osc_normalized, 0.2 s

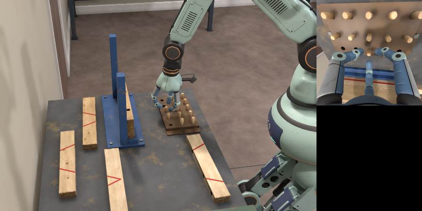R 428 -139 54, 7 -10 -99, 35 93 -7, 33, tips 0 -24 147, 22 13 147, -22 12 147. Base. Camera 488 1095 876, -2 -83 -56, -100 2 1

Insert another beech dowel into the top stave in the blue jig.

[0.000, -0.001, -0.059, 0.000, 0.000, 0.000, 0.78, 0.000, 0.012, 0.001, -0.010, -0.006, 0.001, 0.010, -0.006, 0.001, 0.000, 0.000, 0.000]
